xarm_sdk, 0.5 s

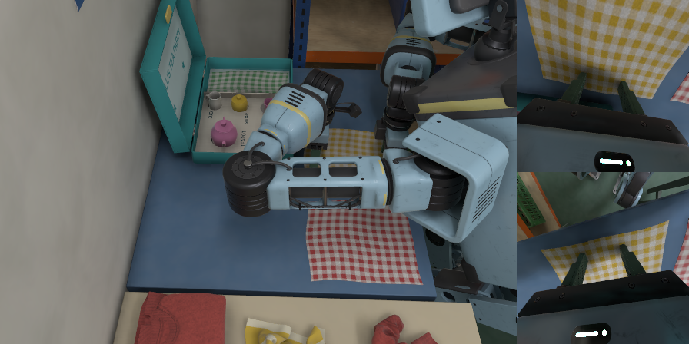R 276 75 13, 0 0 -100, -67 74 0, 59. L 411 194 13, 1 1 -100, -67 74 0, 59. Base. Camera -137 907 948, 48 -46 -75, -69 -72 0
right.set_servo_cartesian([276.1, 75.0, 13.2, 179.9, 0.2, -138.0])
right.set_gripper_position(457)
left.set_servo_cartesian([411.2, 193.9, 13.2, 180.0, 0.6, -138.1])
left.set_gripper_position(455)
base.move(0.0, 0.0, 0.0)

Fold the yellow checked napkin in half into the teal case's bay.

right.set_servo_cartesian([275.3, 74.2, 10.3, 179.9, 0.3, -138.0])
right.set_gripper_position(410)
left.set_servo_cartesian([411.2, 194.0, 10.2, 179.8, 0.6, -138.1])
left.set_gripper_position(409)
base.move(-0.1, 0.0, 0.0)
